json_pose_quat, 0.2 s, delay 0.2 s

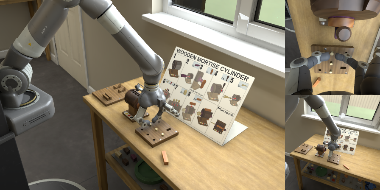R 429 -373 832, 0 0 -100, 97 -22 0, 13, tips 0 -20 158, 30 125 157, 0 17 160, -30 124 157. Camera -364 -1014 1597, 64 56 -52, 66 -75 0
{"arm": {"position": [0.429, -0.373, 0.832], "rotation": [0.000, -0.782, -0.623, 0.001], "gripper": 0.013, "thumb": [0.000, -0.020, 0.158], "index": [0.030, 0.125, 0.157], "middle": [0.000, 0.017, 0.160], "ring": [-0.030, 0.124, 0.157]}}

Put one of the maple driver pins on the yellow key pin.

{"arm": {"position": [0.429, -0.373, 0.829], "rotation": [-0.001, -0.782, -0.623, 0.001], "gripper": 0.000, "thumb": [0.000, -0.013, 0.158], "middle": [0.000, 0.009, 0.160]}}
